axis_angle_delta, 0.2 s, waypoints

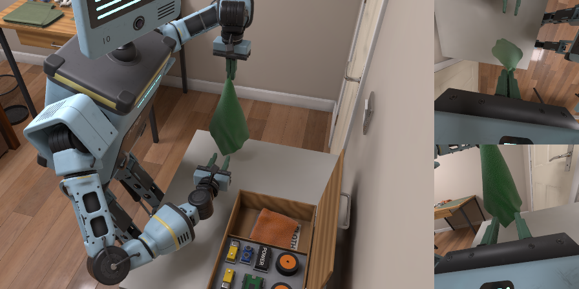R 369 25 140, 1 100 -4, 100 -1 1, 34. L 355 198 356, 0 -8 -100, -100 6 -1, 2. Base. Camera 642 -878 1096, -22 69 -69, 96 29 -2

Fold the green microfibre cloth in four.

right position: 0.0 0.3 -0.1
left position: -0.1 0.0 0.0; rotation: 0.02 -0.08 -1.00 9.0; gripper: 0.0
base: 0.0 0.0 0.0
